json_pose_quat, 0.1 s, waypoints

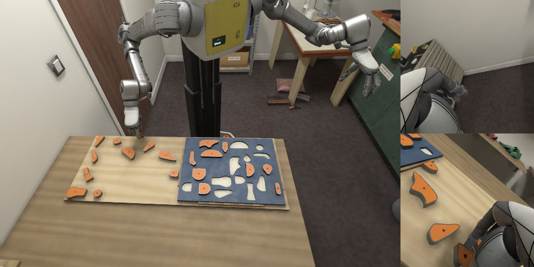R 118 -515 953, 0 0 -100, 86 -51 0, 14, tips 15 30 134, 16 72 135, 7 47 70, -10 44 63. L 582 340 1162, 0 0 -100, -100 0 0, 104, tips 9 10 133, 25 -112 135, 6 -113 135, -11 -113 131. Base. Camera 892 -568 1737, -58 30 -75, 51 86 -6
{"right": {"position": [0.118, -0.515, 0.953], "rotation": [0.001, 0.868, 0.497, -0.003], "gripper": 0.014, "thumb": [0.015, 0.030, 0.134], "index": [0.016, 0.072, 0.135], "middle": [0.007, 0.047, 0.070], "ring": [-0.010, 0.044, 0.063]}, "left": {"position": [0.582, 0.340, 1.162], "rotation": [0.001, 0.707, -0.707, 0.000], "gripper": 0.104, "thumb": [0.009, 0.010, 0.133], "index": [0.025, -0.112, 0.135], "middle": [0.006, -0.113, 0.135], "ring": [-0.011, -0.113, 0.131]}, "base": [0.000, 0.000, 0.000]}

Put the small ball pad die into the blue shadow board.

{"right": {"position": [0.159, -0.474, 0.959], "rotation": [0.000, 0.808, 0.590, -0.003], "gripper": 0.000, "thumb": [0.015, 0.036, 0.132], "index": [0.017, 0.065, 0.134], "middle": [0.007, 0.048, 0.069], "ring": [-0.011, 0.046, 0.061]}, "left": {"position": [0.582, 0.340, 1.161]}}
